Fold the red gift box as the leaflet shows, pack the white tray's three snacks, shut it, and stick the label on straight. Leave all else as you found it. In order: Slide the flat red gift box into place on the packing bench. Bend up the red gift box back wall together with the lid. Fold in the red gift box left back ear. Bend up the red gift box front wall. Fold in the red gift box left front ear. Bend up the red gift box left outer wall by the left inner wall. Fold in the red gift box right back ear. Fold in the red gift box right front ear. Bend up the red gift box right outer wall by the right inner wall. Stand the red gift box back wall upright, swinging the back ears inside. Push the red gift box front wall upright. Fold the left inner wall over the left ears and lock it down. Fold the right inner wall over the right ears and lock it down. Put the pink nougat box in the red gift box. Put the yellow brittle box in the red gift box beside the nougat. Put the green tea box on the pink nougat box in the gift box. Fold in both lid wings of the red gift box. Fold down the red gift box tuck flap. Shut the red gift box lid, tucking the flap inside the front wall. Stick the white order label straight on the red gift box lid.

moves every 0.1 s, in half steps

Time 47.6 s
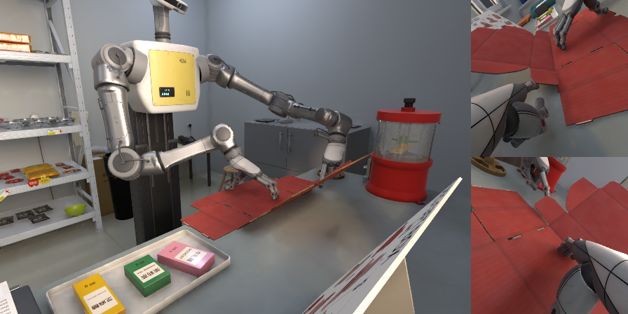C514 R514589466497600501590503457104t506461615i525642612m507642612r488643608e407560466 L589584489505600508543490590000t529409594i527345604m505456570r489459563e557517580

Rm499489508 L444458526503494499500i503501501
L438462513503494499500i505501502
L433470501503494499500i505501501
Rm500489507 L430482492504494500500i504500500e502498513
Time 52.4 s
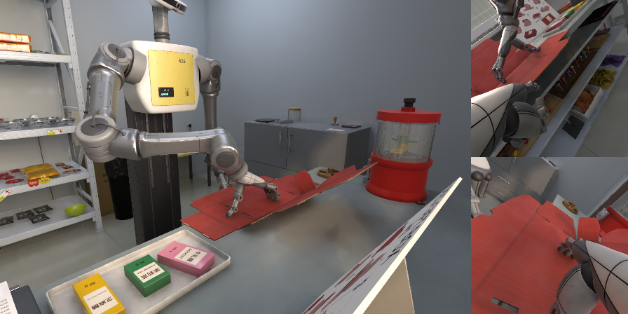C514 R512590440500600499579500561104t506460614i525642611m507644611r488643608e408530429 L487600502503600494466507594000t529409594i527348607m505456570r489459563e467568614

L508444502503498502500i503502503
L513434494503500502500i504498498e527506467
L519436484503500502500i503491489e561506455
Rm501496504 L527440475504500500500i500491490e574504445
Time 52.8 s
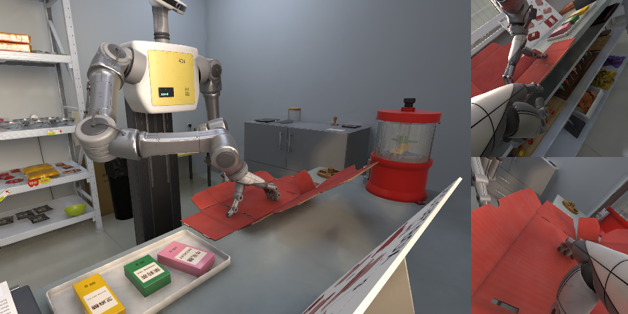C514 R512590440500600499579500561104t506460614i525642611m507644611r488643608e408530429 L489586501501600497466503594000t529409594i532352611m505456570r489459563e474569608

L535446465505500503500i495490489e563502433
Rm501495505 L541456457507498504500i491490488e552500424
L546468453508498502500i491490488e571494426
L552482450510498504500i491491487e582486431
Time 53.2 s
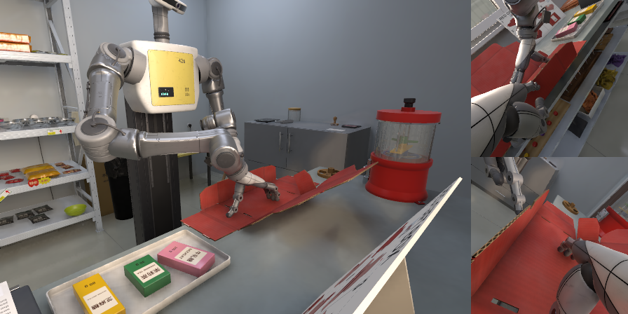C514 R512590440501600499579500561104t506460614i525642612m506644612r488643608e408530429 L496579494500600502466498594000t529409594i528346606m505456570r489459563e487569594

L554494451511498505500i493491487e567484433
L548504457513498506500i496493490
R494524501502498501500 L530506474510498504500i500498498
L497500517497498498500i506504506
